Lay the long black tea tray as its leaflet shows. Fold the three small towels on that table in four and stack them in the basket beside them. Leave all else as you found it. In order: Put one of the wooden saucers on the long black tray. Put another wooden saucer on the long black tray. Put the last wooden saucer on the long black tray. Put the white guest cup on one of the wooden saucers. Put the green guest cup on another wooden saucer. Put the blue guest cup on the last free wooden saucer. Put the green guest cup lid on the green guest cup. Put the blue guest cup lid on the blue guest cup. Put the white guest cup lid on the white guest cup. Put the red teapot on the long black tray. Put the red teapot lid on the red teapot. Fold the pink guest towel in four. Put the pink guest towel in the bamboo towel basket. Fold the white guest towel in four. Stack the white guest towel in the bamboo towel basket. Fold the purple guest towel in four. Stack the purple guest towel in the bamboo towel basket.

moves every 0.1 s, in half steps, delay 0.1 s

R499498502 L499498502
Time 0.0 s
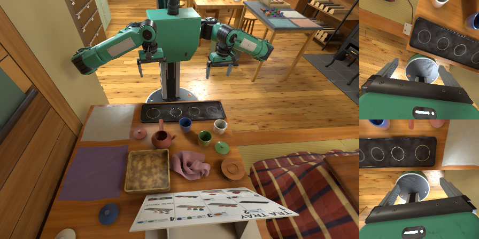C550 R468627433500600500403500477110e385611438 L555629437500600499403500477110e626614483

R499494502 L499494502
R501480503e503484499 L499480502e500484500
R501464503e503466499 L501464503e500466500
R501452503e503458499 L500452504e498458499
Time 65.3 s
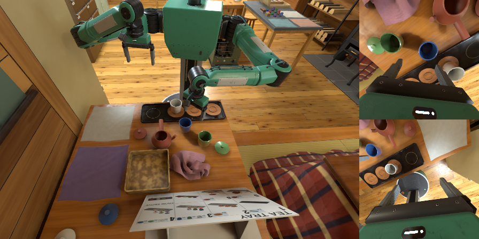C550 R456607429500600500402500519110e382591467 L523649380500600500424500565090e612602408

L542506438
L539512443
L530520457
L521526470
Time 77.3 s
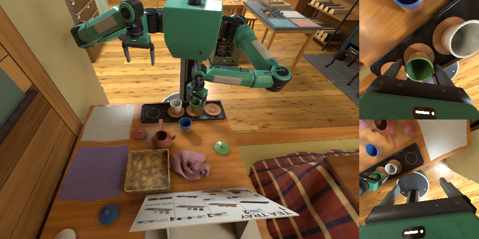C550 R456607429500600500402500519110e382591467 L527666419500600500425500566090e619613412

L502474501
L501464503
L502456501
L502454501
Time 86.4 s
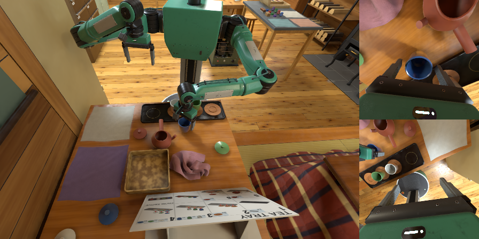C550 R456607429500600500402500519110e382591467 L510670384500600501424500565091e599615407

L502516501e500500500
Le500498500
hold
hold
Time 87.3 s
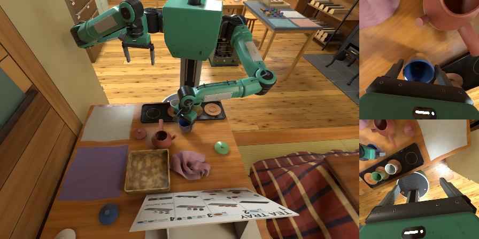C550 R456607429500600500402500519110e382591467 L510673384500600500424500565081e600615408

L502498501500500500493
L502498501500500500493
L502498501500500500493
L501498503500500500493
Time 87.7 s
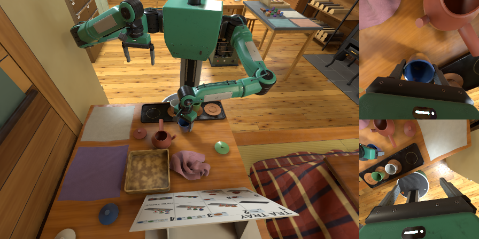C550 R456607429500600500402500519110e382591467 L510673384500600500424500565067e600615408

L501498503500500500493
hold
hold
L502498501500500500493
L502498501500500500504
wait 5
L502494501
L502490501
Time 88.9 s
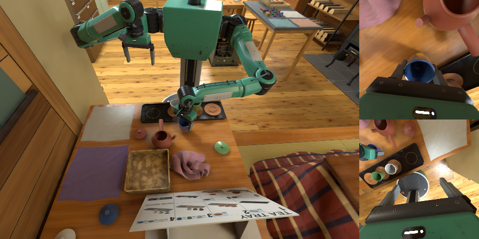C550 R456607429500600500402500519110e382591467 L510673384500600500424500565065e600615408

L499486502
L499486502
L501486503
L502484501
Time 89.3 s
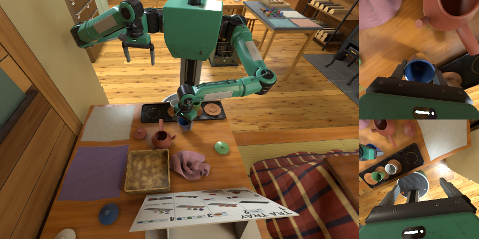C550 R456607429500600500402500519110e382591467 L510671384500600500424500565065e600614407

L502484501
L502486501
L501488503
L501490503
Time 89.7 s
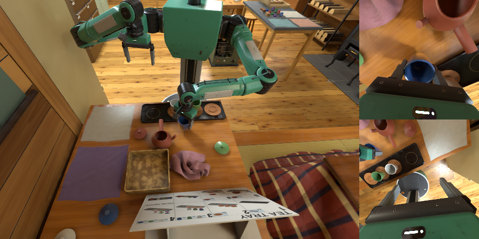C550 R456607429500600500402500519110e382591467 L510668384500600500424500565065e600613407

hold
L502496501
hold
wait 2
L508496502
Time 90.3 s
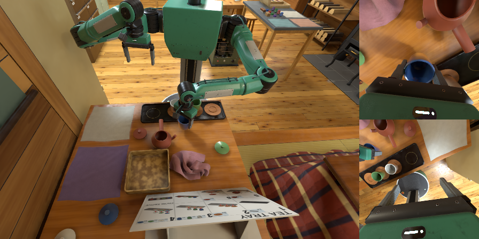C550 R456607429500600500402500519110e382591467 L510667384500600500424500565065e600612407

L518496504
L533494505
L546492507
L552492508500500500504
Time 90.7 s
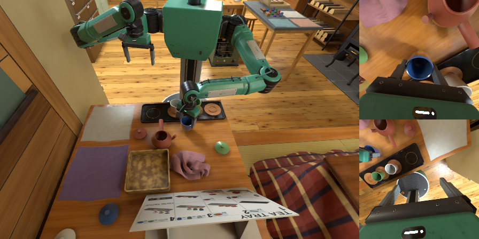C550 R456607429500600500402500519110e382591467 L516666385500600500424500565067e606612408

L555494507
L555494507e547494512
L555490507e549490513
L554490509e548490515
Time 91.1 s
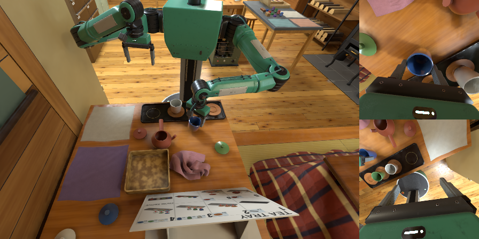C550 R456607429500600500402500519110e382591467 L528665386500600500424500565066e617611411

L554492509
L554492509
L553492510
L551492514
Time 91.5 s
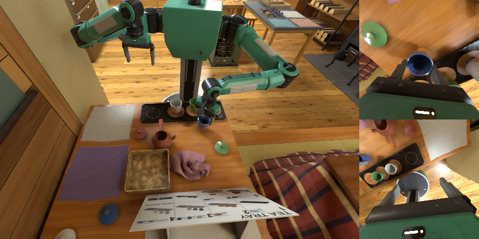C550 R456607429500600500402500519110e382591467 L540664388500600500424500565066e628609416

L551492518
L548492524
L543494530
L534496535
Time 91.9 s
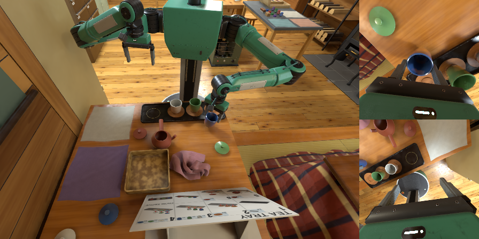C550 R456607429500600500402500519110e382591467 L550663393500600499424500565066e638608421

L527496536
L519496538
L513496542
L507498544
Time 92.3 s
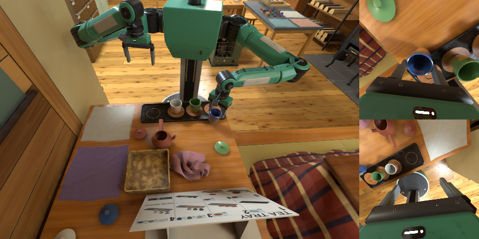C550 R456607429500600500402500519110e382591467 L554663401500600499424501565066e644608425

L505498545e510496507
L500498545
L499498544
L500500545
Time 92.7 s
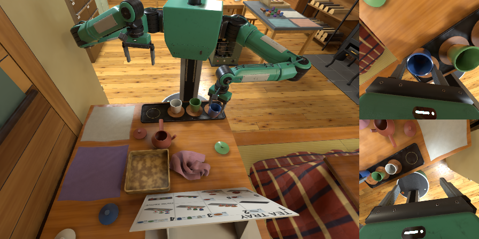C550 R456607429500600500402500519110e382591467 L555663411500600499424501565066e646608427

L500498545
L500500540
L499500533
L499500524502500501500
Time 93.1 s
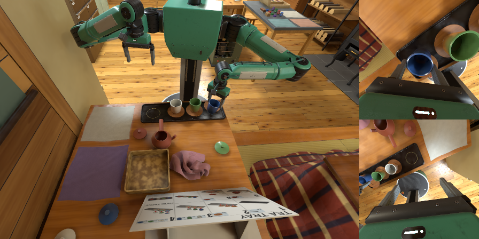C550 R456607429500600500402500519110e382591467 L555663419500600499424501565066e646609427

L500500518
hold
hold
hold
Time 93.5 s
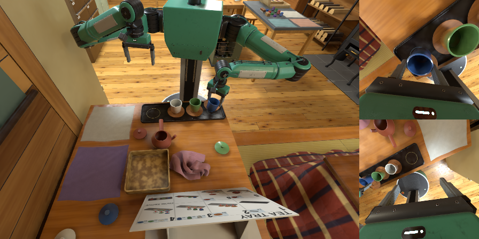C550 R456607429500600500402500519110e382591467 L555663421500600500424500565066e647609428

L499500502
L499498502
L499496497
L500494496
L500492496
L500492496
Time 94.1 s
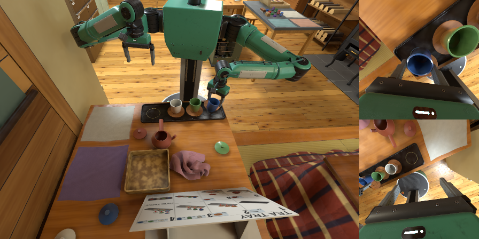C550 R456607429500600500402500519110e382591467 L555662420500600500424500565066e647609428

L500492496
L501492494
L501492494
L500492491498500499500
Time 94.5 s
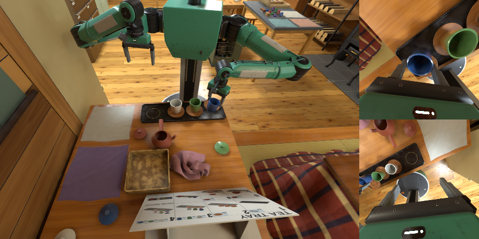C550 R456607429500600500402500519110e382591467 L555661418500600500424500565066e647608427

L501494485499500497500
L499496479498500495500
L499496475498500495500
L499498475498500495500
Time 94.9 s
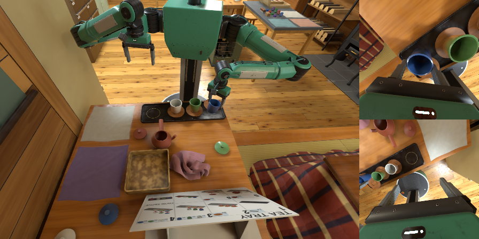C550 R456607429500600500402500519110e382591467 L555660414503600500424503565066e645608426

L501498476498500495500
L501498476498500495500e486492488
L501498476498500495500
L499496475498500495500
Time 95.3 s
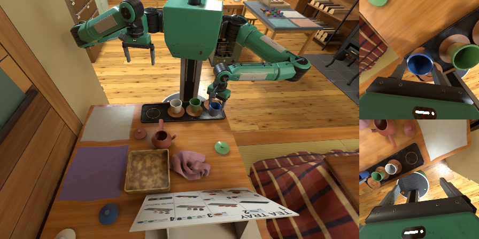C550 R456607429500600500402500519110e382591467 L555660408507600499424506565066e642607424

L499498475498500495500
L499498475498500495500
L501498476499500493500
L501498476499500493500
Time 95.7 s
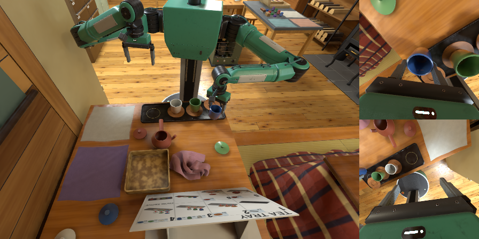C550 R456607429500600500402500519110e382591467 L555660402512599498425510565066e639606421

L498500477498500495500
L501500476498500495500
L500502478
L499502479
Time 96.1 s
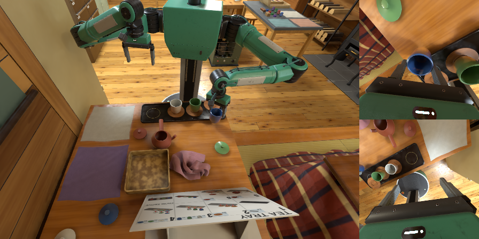C550 R456607429500600500402500519110e382591467 L555661397516599498425513565066e636606419

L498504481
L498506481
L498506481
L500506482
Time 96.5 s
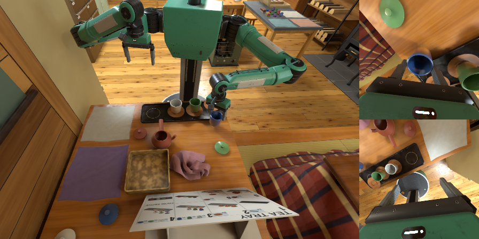C550 R456607429500600500402500519110e382591467 L554662392515599498425513565066e635607419

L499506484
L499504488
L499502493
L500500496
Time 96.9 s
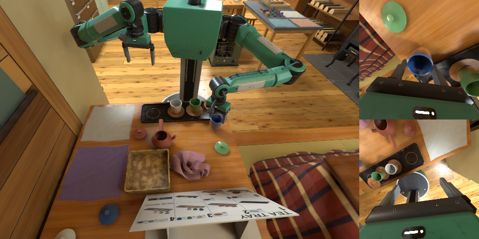C550 R456607429500600500402500519110e382591467 L554664389515599498425513565066e634607418

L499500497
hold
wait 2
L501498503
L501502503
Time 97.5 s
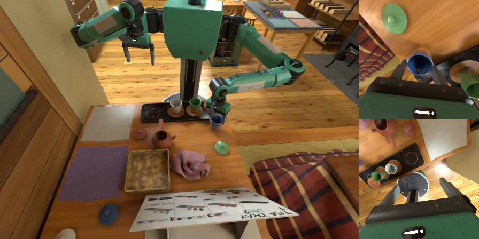C550 R456607429500600500402500519110e382591467 L554664388515599497425513565066e634607418

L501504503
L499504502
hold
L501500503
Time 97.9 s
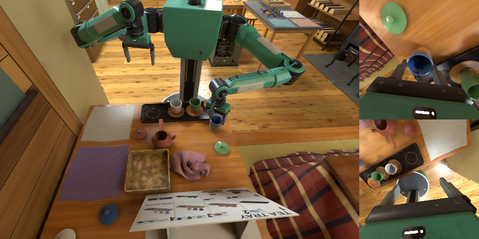C550 R456607429500600500402500519110e382591467 L554665388515599497425513565066e633608418

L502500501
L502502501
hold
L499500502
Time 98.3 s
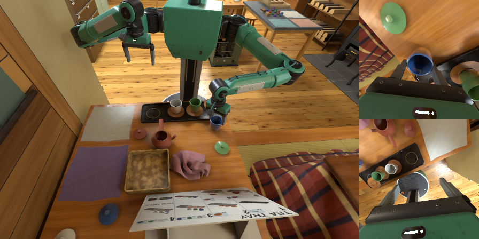C550 R456607429500600500402500519110e382591467 L554666388515599497425513565066e634608418

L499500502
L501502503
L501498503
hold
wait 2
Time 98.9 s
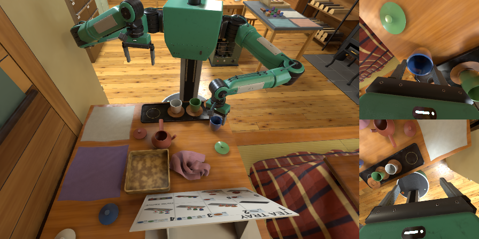C550 R456607429500600500402500519110e382591467 L554666388515599497425513565066e634608418

hold
hold
L501498503500500500526
hold
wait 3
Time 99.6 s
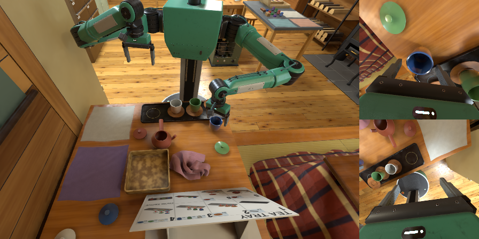C550 R456607429500600500402500519110e382591467 L554666388515599498425513565092e634608418

hold
L500492500
L500484500
L499472502
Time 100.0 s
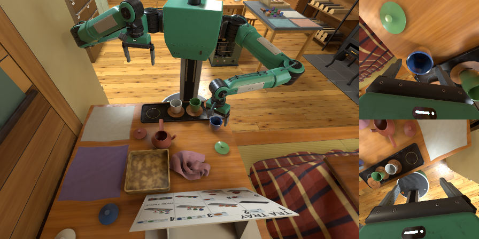C550 R456607429500600500402500519110e382591467 L554665388515599498425513565092e634608418

L501462503
L500456504
L500456509499500502493
L500464527501500507500
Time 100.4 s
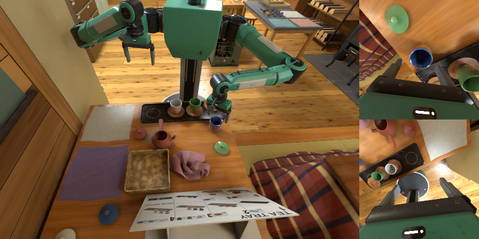C550 R456607429500600500402500519110e382591467 L554657389515599497425513565092e634604418

L500476549503500513493
L502490563504500515500
L502498568503500517493
L501504570503500513500e533504523
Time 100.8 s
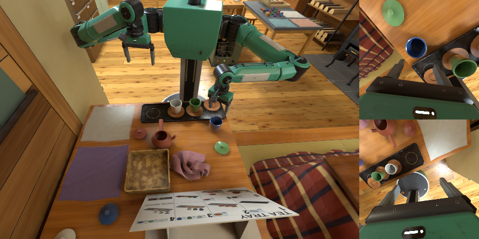C550 R456607429500600500402500519110e382591467 L554653400506600499424505565072e642605423

L501506570502500510493
L502508568
L504510569502500501493
L505512567
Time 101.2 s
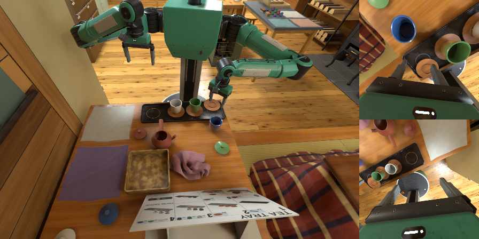C550 R456607429500600500402500519110e382591467 L554655414500600499424500565058e646607427

L505514567500500500493
L504522560
L502530550500500500493
L500536531
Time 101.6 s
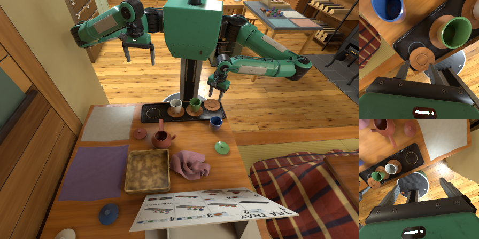C550 R456607429500600500402500519110e382591467 L555660428500600499424500565044e647610428

L501538516502500501493
L500538509
L500534504500500500493
L501524503
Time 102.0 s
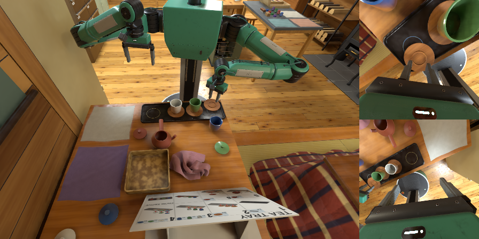C550 R456607429500600500402500519110e382591467 L555668431500600500424500565030e648615430

L501512503500500500493
L499504502
L500500500500500500493
hold
